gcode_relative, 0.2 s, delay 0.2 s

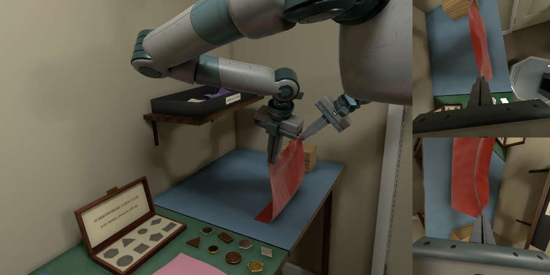R 525 -219 230, 67 31 -68, 61 28 74, 2. L 417 27 234, 34 -13 -93, -87 -41 -26, 2. Base. Camera -258 605 589, 85 -44 -30, -48 -87 -8

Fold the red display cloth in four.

T1 G91 G1 X-15.1 Y-7.0 Z-19.0 A-1.1 B2.5 C0.0 S0.0
T2 G91 G1 X-15.4 Y-7.2 Z-18.7 A0.0 B0.0 C0.0 S0.4
